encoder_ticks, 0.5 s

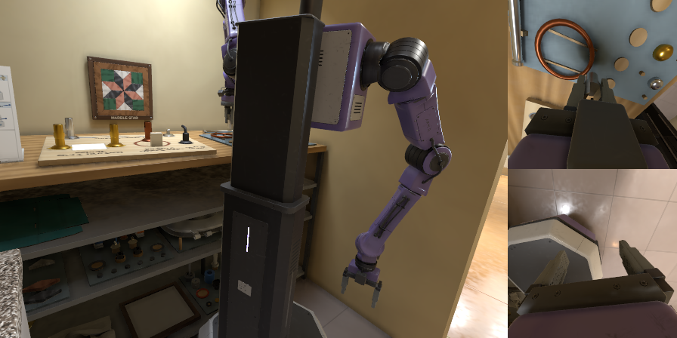R joints 39 23 40 63 -147 -25 118, 199 -242 421, 0 0 -100, 0 -100 0, 94. L joints 165 23 -40 121 -1 -39 -29, 329 499 953, 1 -1 -100, -6 -100 1, 29. Torso joints 760. Base. Camera -688 -356 1082, 80 54 -27, 58 -81 7
2488,2305,2498,2762,374,1759,3389,94,3929,2306,1588,3422,2034,1603,1718,29,760,0,0,2048

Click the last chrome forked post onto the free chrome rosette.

2487,2304,2498,2761,375,1760,3389,94,3963,2333,1307,3375,2184,1572,1341,1,761,0,0,2048
